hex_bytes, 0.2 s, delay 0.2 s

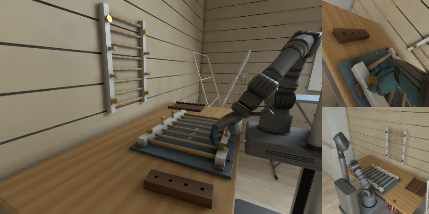R 208 250 475, 6 100 -2, -98 7 20, 17, tips 10 24 104, 21 52 105, 5 56 106. Base. Camera 309, 0 24 97, 100 0 0

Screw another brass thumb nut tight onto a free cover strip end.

8017FA80A800800800F8B7E77B0827807823811801838819800800800
